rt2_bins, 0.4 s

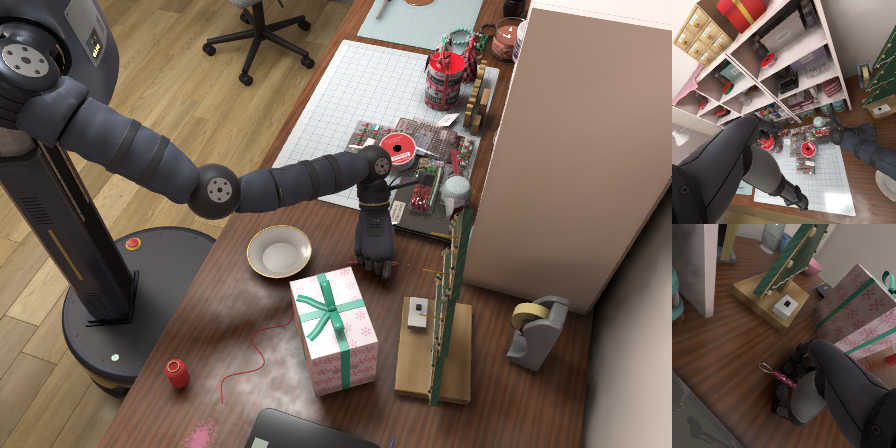R 631 -293 -5, 9 -1 -100, -13 -99 0, 10, tips 17 29 106, 18 65 107, 6 43 74, -10 40 66, -22 39 59. L 502 -92 503, 0 0 -100, -100 0 0, 96, tips 15 12 123, 21 -106 124, 4 -106 125, -13 -107 122, -28 -104 102. Camera 493 -966 1010, 4 62 -79, 100 -8 -2

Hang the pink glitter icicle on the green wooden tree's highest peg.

0 129 128 130 128 128 128 251 128 131 128 128 124 128 128 128 128 128 128 128 128 128 128 128 128 128 128 128 128 0 128 128 128 128 128 128 128 128 128 128 128 128 128 128 128
